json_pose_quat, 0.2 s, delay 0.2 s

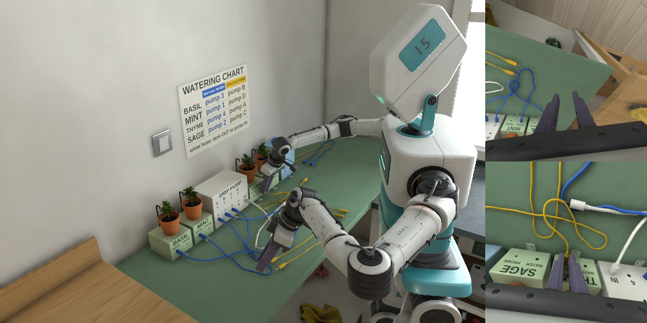R 580 -382 41, 33 -18 -93, 47 88 -1, 11. L 496 231 156, 47 0 -88, 1 100 1, 31. Base. Camera 329 1154 955, 19 -88 -44, -98 -19 -6
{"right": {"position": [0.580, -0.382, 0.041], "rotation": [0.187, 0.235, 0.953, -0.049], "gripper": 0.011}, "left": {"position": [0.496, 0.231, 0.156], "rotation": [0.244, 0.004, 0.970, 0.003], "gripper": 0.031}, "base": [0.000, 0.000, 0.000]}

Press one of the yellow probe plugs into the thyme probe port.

{"right": {"position": [0.582, -0.383, 0.042], "rotation": [0.202, 0.235, 0.949, -0.051], "gripper": 0.000}, "left": {"position": [0.497, 0.231, 0.155], "rotation": [0.243, 0.004, 0.970, 0.003]}}
